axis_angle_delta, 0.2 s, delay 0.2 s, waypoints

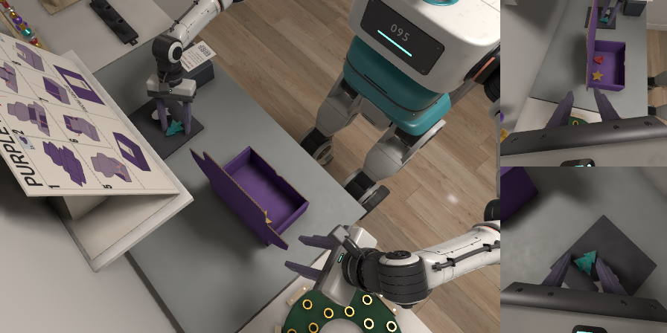R 602 -335 826, 27 22 -94, 64 -77 1, 62. L 619 200 1017, 16 -52 -84, -94 -33 2, 50. Base. Camera 786 244 1767, -26 -32 -91, -76 64 0

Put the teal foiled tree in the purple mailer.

right position: 0.0 -0.1 0.1; rotation: 0.74 0.05 0.68 0.5; gripper: 5.6
left position: 0.0 0.0 0.0; rotation: -0.61 0.05 0.79 0.2
base: 0.0 0.0 0.0
